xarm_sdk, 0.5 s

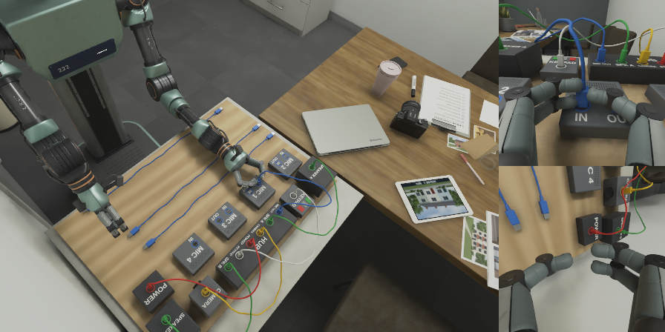R 682 -241 171, 63 0 -77, 77 0 63, 20, tips 0 -19 130, 12 18 130, -12 18 131. L 786 201 55, 99 8 -11, 8 -100 0, 7, tips 0 14 129, 12 -7 130, -12 -12 131. Base. Camera 1096 -254 1006, -34 42 -84, 69 72 8
right.set_servo_cartesian([682.1, -240.8, 171.1, 140.8, 0.1, 89.9])
right.set_gripper_position(134)
right.move_thumb(0.0, -18.9, 129.6)
right.move_index(11.5, 18.2, 130.5)
right.move_middle(-11.5, 17.9, 130.7)
left.set_servo_cartesian([786.2, 201.3, 55.2, -179.0, -83.9, 3.8])
left.set_gripper_position(45)
left.move_thumb(0.0, 14.0, 129.5)
left.move_index(11.5, -7.4, 129.9)
left.move_middle(-11.5, -12.2, 130.7)
base.move(0.0, 0.0, 0.0)

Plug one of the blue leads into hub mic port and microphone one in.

right.set_servo_cartesian([684.4, -240.5, 169.7, 140.9, 0.2, 89.9])
right.set_gripper_position(133)
right.move_thumb(0.0, -18.8, 129.6)
right.move_index(11.5, 17.9, 130.3)
right.move_middle(-11.5, 17.6, 130.7)
left.set_servo_cartesian([785.6, 202.2, 50.7, -177.8, -84.0, 2.9])
left.set_gripper_position(0)
left.move_thumb(0.0, -4.8, 116.4)
left.move_index(11.5, 7.2, 120.8)
left.move_middle(-11.5, 3.9, 121.5)
base.move(0.0, 0.1, 0.0)
